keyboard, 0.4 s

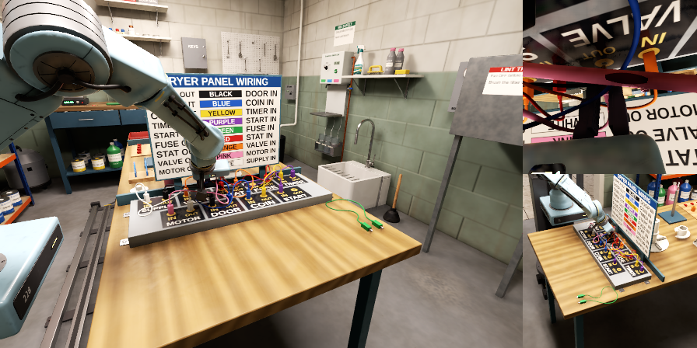R -182 294 693, -22 83 52, -92 0 -39, 11. Base. Camera 358, 0 35 94, 100 -1 0

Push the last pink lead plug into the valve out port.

> f9 x11
